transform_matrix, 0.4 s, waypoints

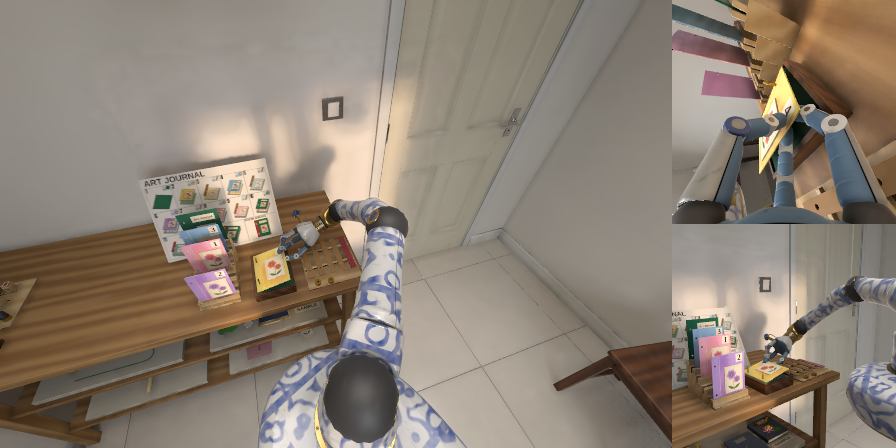R 578 -140 885, 23 87 -43, -29 -36 -89, 8, tips 0 -4 143, 14 6 147, -13 11 147. Base. Camera 2 98 1601, 55 -46 -70, -65 -76 0
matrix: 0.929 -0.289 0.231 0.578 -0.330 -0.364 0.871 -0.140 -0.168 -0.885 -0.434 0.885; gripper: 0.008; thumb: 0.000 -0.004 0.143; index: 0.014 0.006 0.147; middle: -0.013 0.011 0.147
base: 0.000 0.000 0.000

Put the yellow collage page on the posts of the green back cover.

matrix: 0.928 -0.296 0.228 0.579 -0.331 -0.371 0.868 -0.140 -0.172 -0.880 -0.442 0.881; gripper: 0.000; thumb: 0.000 0.000 0.140; index: 0.013 0.003 0.146; middle: -0.013 0.007 0.146
